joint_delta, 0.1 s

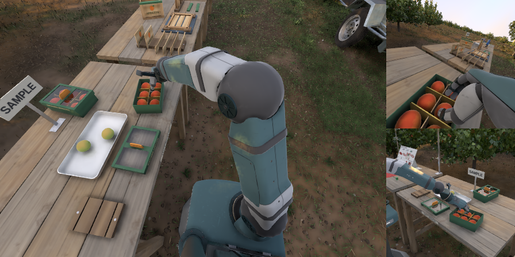R joints -43 26 93 15 37, 520 481 108, -8 42 -90, 97 26 4, 32, tips 15 21 124, 21 67 125, 4 69 125. Torso joints 476. Base. Camera 8 185 594, 53 9 -84, 17 -98 0

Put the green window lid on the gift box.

R504476548469567495t500505500i500498500m500498500
